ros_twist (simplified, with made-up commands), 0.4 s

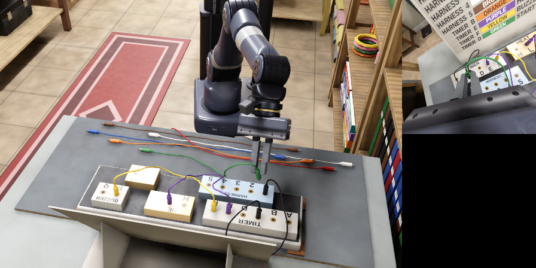R 742 39 314, 57 -12 -81, -38 -92 -13, 10. Base. Camera 1468 -109 1022, -77 2 -64, 2 100 1

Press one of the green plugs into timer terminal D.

twist: {linear: {x: 0.048, y: -0.076, z: -0.113}, angular: {x: -0.38, y: -0.24, z: 0.32}}
gripper: {position: 0.000}
cmd_vel: {linear: {x: 0.000, y: 0.000}, angular: {z: 0.000}}
